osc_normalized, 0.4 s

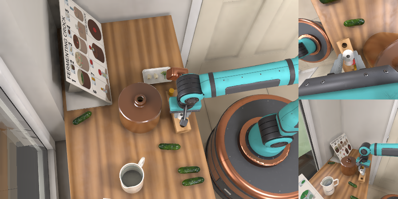R 540 48 931, 0 0 -100, 100 9 0, 33. Camera 711 583 2224, -3 -42 -91, -100 0 4

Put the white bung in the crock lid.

[0.429, -0.126, 0.370, 0.000, 0.000, 0.000, 0.64]
